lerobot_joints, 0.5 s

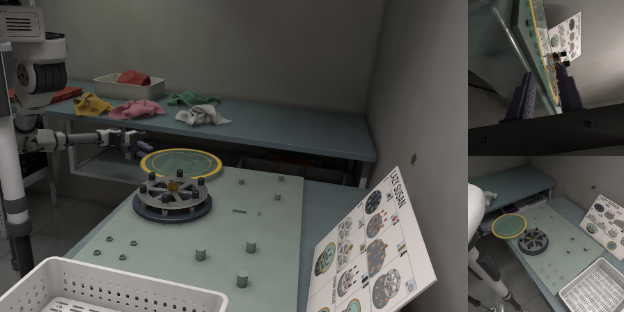R joints -109 45 102 92 46 82 6, 603 111 36, 29 -96 -2, 2 -2 100, 27. Torso joints 641. Base. Camera 39 -1178 579, 56 74 -36, 81 -58 7
{"j1.pos": -108.8, "j2.pos": 44.7, "j3.pos": 101.9, "j4.pos": 92.0, "j5.pos": 46.4, "j6.pos": 82.2, "j7.pos": 6.2, "grip.pos": 25, "t1.pos": 640.7, "forward.pos": 0.0, "left.pos": 0.0, "turn_left.pos": 0.0}

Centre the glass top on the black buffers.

{"j1.pos": -103.9, "j2.pos": 42.9, "j3.pos": 101.2, "j4.pos": 92.7, "j5.pos": 47.8, "j6.pos": 77.1, "j7.pos": 4.9, "grip.pos": 25, "t1.pos": 640.7, "forward.pos": -0.1, "left.pos": 0.0, "turn_left.pos": 0.0}
